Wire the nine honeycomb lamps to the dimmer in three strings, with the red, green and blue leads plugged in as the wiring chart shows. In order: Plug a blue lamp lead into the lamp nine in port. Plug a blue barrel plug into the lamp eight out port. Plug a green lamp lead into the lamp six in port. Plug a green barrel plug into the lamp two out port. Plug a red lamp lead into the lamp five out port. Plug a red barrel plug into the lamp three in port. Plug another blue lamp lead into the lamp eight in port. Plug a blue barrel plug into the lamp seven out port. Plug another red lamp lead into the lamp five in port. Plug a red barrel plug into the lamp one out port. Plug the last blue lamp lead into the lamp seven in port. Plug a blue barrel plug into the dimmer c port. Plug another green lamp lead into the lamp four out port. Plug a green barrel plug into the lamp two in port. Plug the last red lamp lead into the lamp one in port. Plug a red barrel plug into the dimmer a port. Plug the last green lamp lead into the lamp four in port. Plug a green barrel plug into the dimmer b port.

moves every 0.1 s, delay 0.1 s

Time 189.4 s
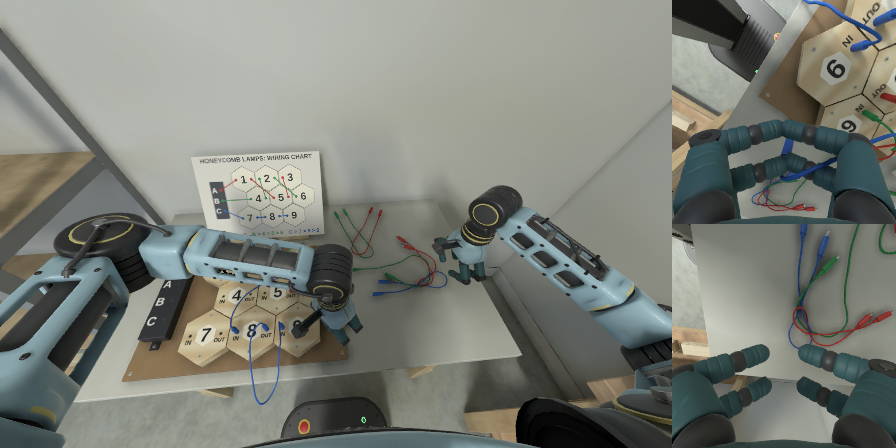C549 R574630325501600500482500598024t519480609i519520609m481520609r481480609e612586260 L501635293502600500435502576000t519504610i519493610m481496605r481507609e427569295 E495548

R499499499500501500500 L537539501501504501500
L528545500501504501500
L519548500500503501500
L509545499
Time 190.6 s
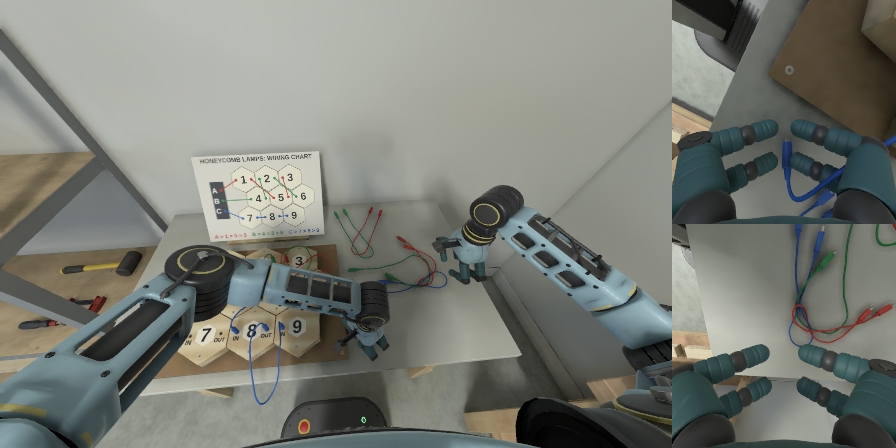C549 R574630326501600500483500599024t519480609i519520609m481520609r481480609e612586260 L515665293500600500440500580025t519521612i519480612m481479612r481521611e444582291 E495548

hold
Lm500498500
L499499499
L499497499
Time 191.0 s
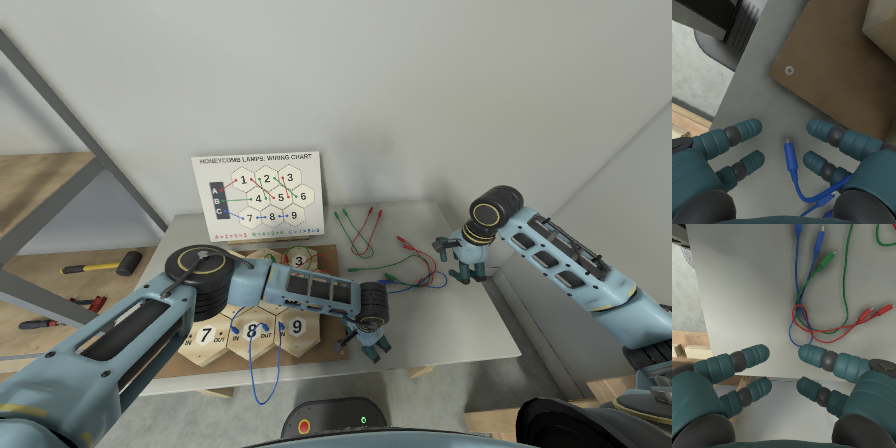C549 R574630326501600500483500599024t519480609i519520609m481520609r481480609e612586260 L515665293500600500440500580039t519528613i519473612m481473612r481527612e444582291 E495548

L499493499
L499484499
L499474499
L499463500
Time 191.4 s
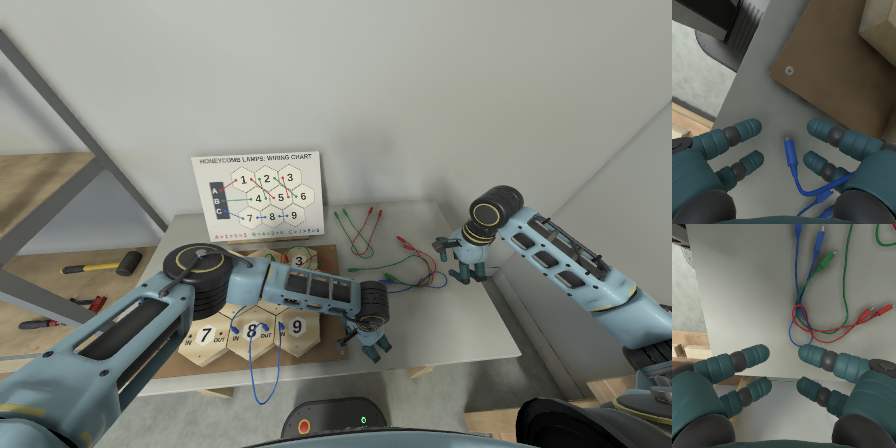C549 R574630326501600500483500599024t519480609i519520609m481520609r481480609e612586260 L515662293500600500440500580039t519528613i519472612m481472612r481527612e443580292 E495548

L499456500r500501500
L499453499
L499458499
L499472499
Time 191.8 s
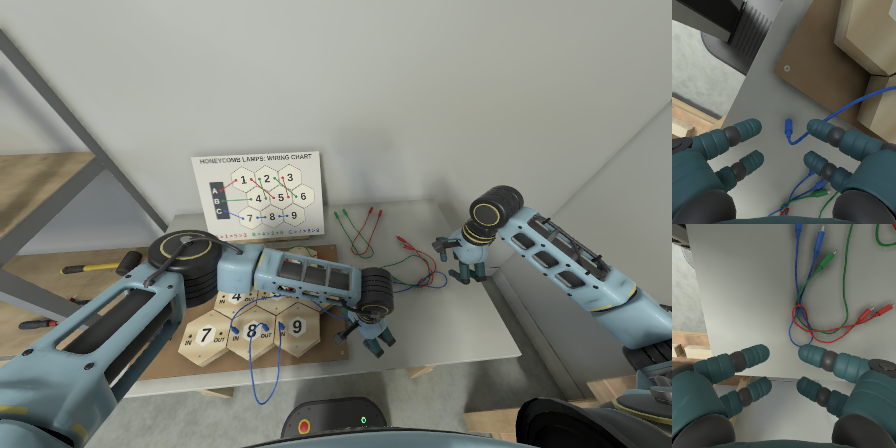C549 R574630326501600500483500599024t519480609i519520609m481520609r481480609e612586260 L515648293501600500440500580039t519528613i519472612m481472612r481528612e440574294 E495548

L499486499
hold
hold
hold
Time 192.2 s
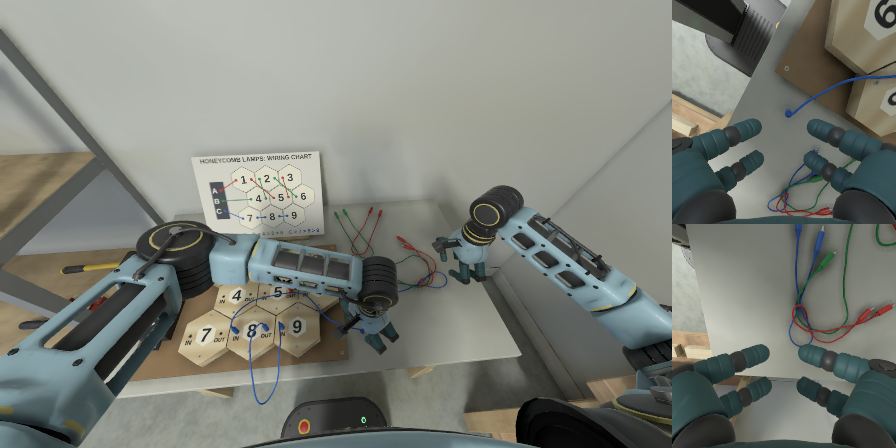C549 R574630326501600500483500599024t519480609i519520609m481520609r481480609e612586260 L515642293500600500440500580039t519528613i519472612m481472612r481528612e440572295 E495548

hold
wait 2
R498499498 L498499498
L497499498
hold
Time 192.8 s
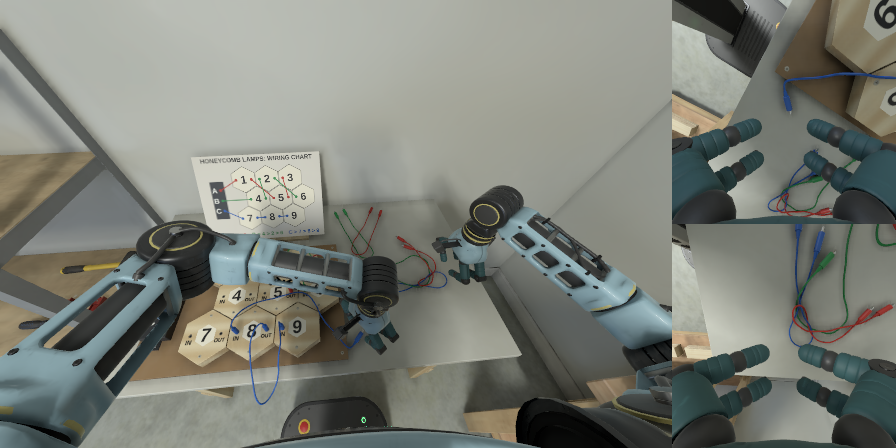C549 R574630325501600500483500599024t519480609i519520609m481520609r481480609e612586260 L515642293500600500440500580039t519528613i519472612m481472612r481528612e440572295 E495548

hold
hold
L499498499t500500499i500500499m500501499r500499499
L498489499500503499500t500492497i500508497m500508497r500492497
R497499498 L494477500500507497500t500498499i500503499m500503499r500497499
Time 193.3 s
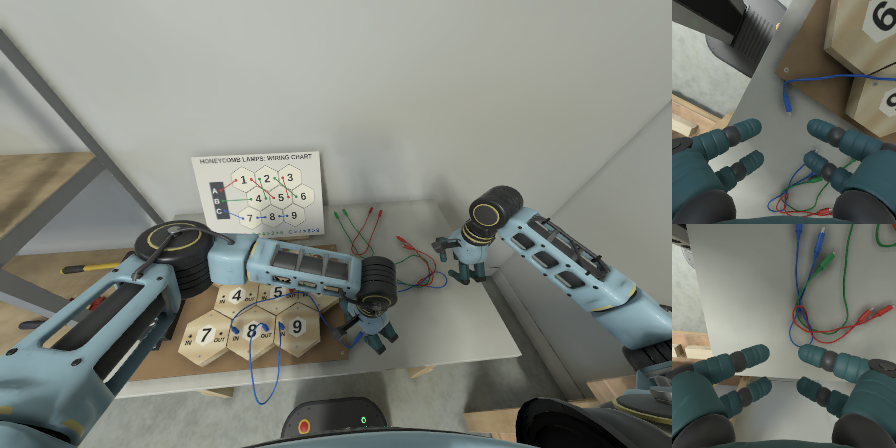C549 R574630325501600500483500599024t519480609i519520609m481520609r481480609e612586260 L515642293500600500440500580039t519528612i519473612m481473612r481527612e439572295 E495548

R489500494500498500500 L480461502501513495500t500499498i500502498m500501498r500499498
R476502488500495500500 L464449505502517493500t500497499i500503499m500503499r500497499
R455506479500491500500 L447448507502519493500t500500499i500504498m500505498r500496498
R437509470500487500500e484517511 L435453508502518493500t500498498i500509496m500509496r500491496
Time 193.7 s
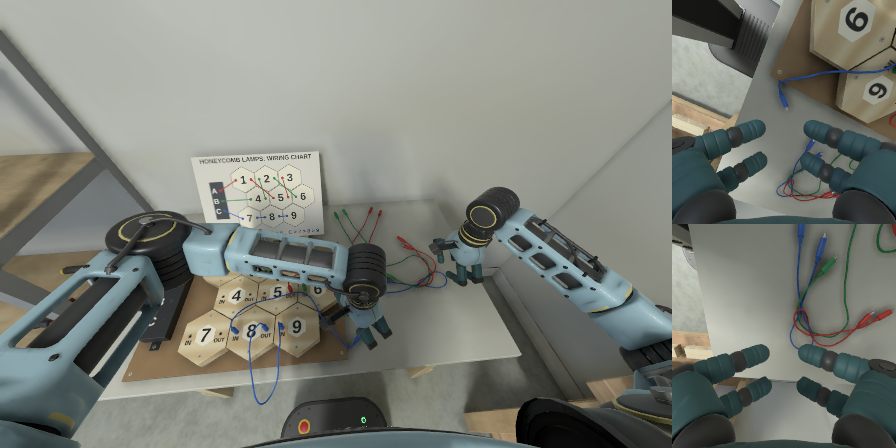C549 R571631324501600500481500598024t519480609i519520609m481520609r481480609e611587260 L509631294505600500450502587031t519524610i519477610m481476610r481524610e430567296 E495548

R426512464500484500500e479520516 L427461509502516494500t500498499i500502499m500502499r500498499
R423515462500481500500e472524518 L424468510502515495500t500495498i500503498m500502498r500497498
R422519461500479500500e465529519 L422473510502514496500t500499500i500499501m500499501r500501501
R423524462500476500500e462524522 L420478510502512496500t500499501i500498502m500498502r500502502
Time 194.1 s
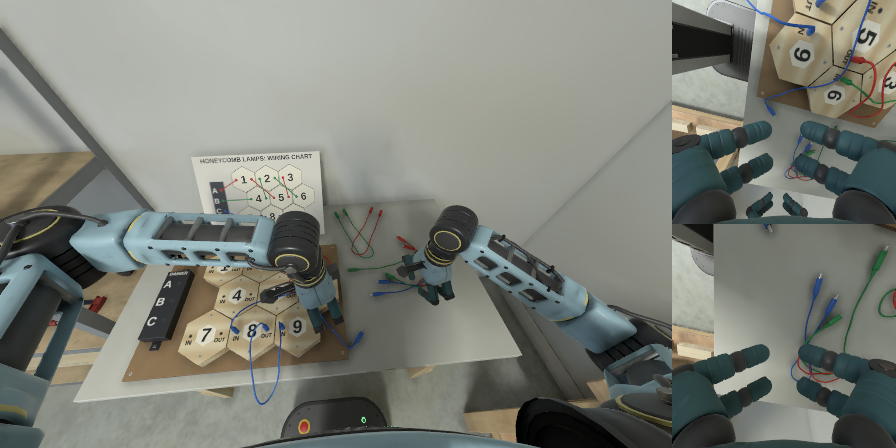C549 R546636312502600500462500592024t519480609i519520609m481520609r481480609e603596266 L485616298514599502470503595022t519520608i519482607m481482607r481518607e398558284 E495548

R426532464500471501500e461522521 L419481510502511497500i500498502m500498502r500502502
R434539467500467501500 L418484511502510497500
R452541475500469501500 L418486511502510497500i500499500
R472536485500474500500 L421489510502509497500
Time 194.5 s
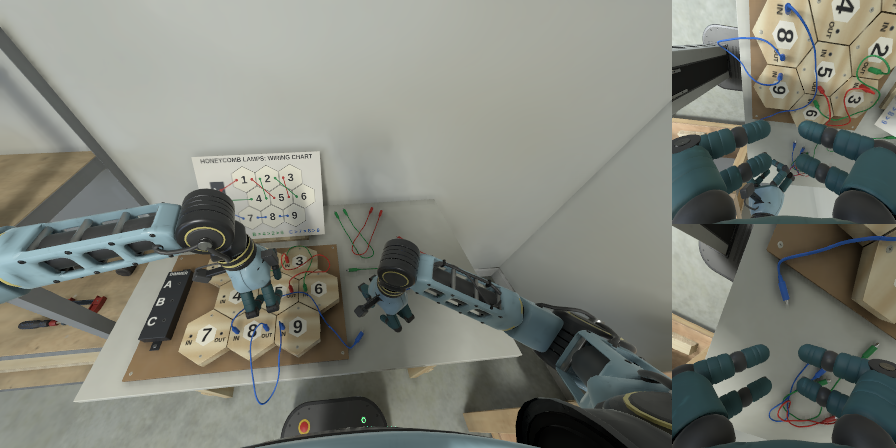C549 R522647301502600501434501575024t519480609i519520609m481520609r481480609e590603272 L458610302520598502483501598023t519520609i519480609m481480609r481520609e379556262 E495548

R488524492500483501500 L434491508501507498500
R496513497 L451494506501505499500
L472496504
hold
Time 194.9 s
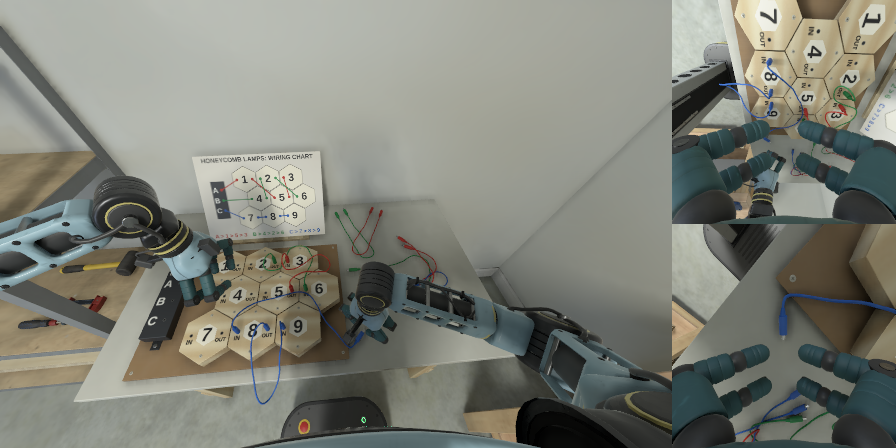C549 R517654299501600501421500561024t519480609i519520609m481520609r481480609e589604273 L439607305523597502490500600024t519520609i519480609m481480609r481520609e373555250 E495548

L496499500
hold
R501499499
hold
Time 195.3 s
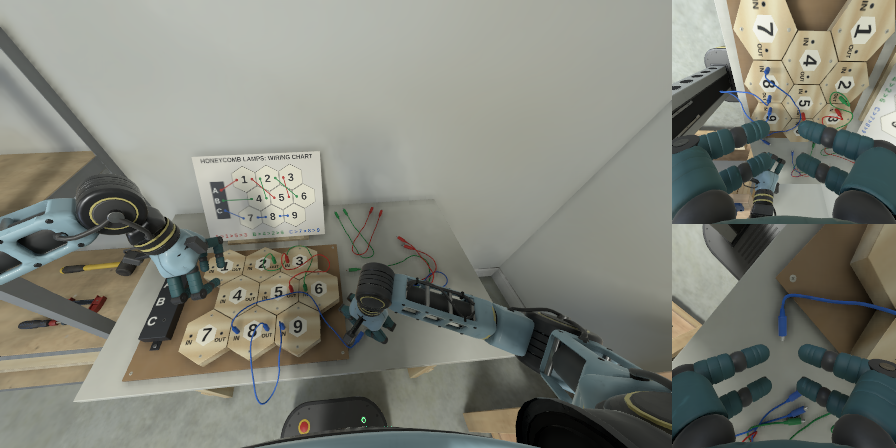C549 R517655299501600501421500561024t519480609i519520609m481520609r481480609e589604272 L435607306522597502491500600024t519520609i519480609m481480609r481520609e372555247 E495548

hold
hold
R502500500 L502500499
hold
L502500499
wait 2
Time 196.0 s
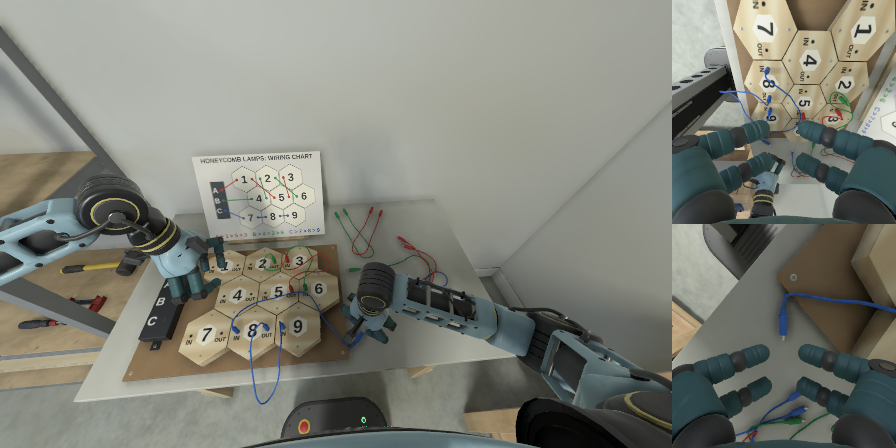C549 R517655299501600501421500561024t519480609i519520609m481520609r481480609e589604272 L436607306522597502491500600024t519520609i519480609m481480609r481520609e373555248 E495548

L501499499
hold
R501504499
R502513499
R502523499
R502533499
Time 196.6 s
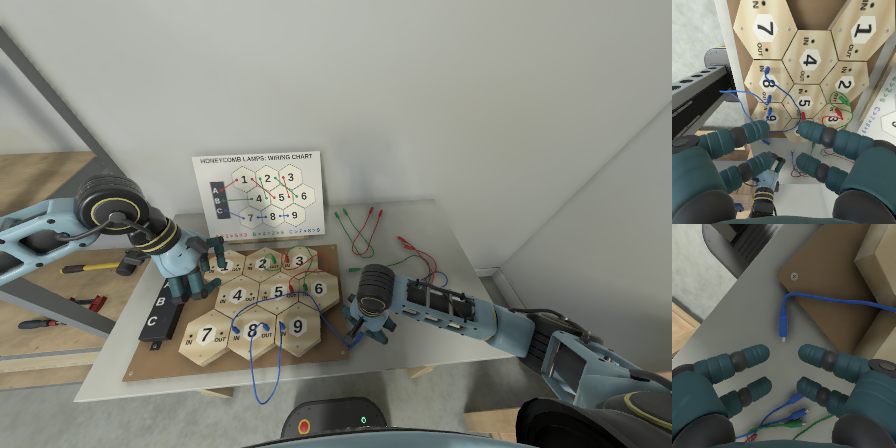C549 R518658299501600501421500561024t519480609i519520609m481520609r481480609e589605271 L436607306522597502491500600024t519520609i519480609m481480609r481520609e373555248 E495548

R501536499501500500500
R501532499
R501525499t500505500i500495500m500495501r500505500
R501517499
